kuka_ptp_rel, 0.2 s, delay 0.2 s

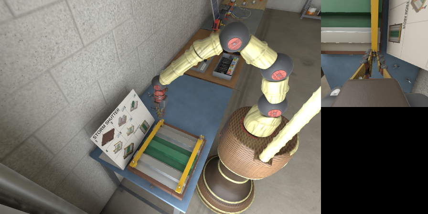R joints -16 19 31 88 0 42 -77, 592 164 954, 0 0 -100, 100 6 0, 12. Torso joints 259. Base. Camera 226 769 1834, 34 -57 -75, -87 -49 -3

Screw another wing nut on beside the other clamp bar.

PTP_REL {A1 0.22, A2 0.63, A3 0.51, A4 -0.11, A5 0.01, A6 -1.05, A7 -0.23}
GRIP(0.0)
